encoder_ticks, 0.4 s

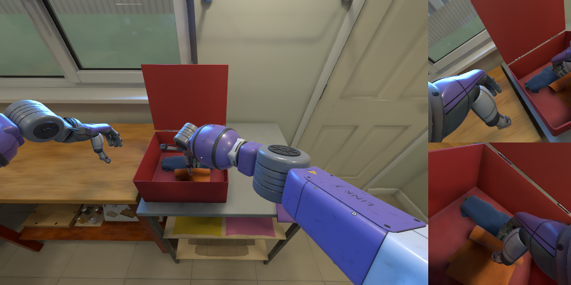R joints 72 -7 -86 45 50 -66 57, 516 96 901, -28 -1 -96, 96 2 -28, 30, tips 15 24 124, 21 69 125, 4 70 125, -13 70 122. L joints 75 75 -77 105 65 -51 38, 472 340 1056, 0 -8 -100, -100 1 0, 60, tips 15 -10 124, 21 -85 126, 4 -84 125, -13 -85 121. Torso joints 541. Base. Head 0 42. Camera 85 0 1442, 74 0 -67, 0 -100 0
2871,1973,1073,2562,2615,1296,2701,30,15,24,124,21,69,125,4,70,125,-13,70,122,2907,2906,1176,3243,2791,1473,2477,60,15,-10,124,21,-85,126,4,-84,125,-13,-85,121,541,0,0,2048,2047,2525

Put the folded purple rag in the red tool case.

2892,2007,1077,2653,2595,1257,2744,33,15,22,124,21,71,125,4,71,125,-13,71,122,2907,2906,1176,3244,2791,1473,2478,60,15,-9,124,21,-84,126,4,-84,125,-13,-85,121,541,0,0,2048,2047,2525
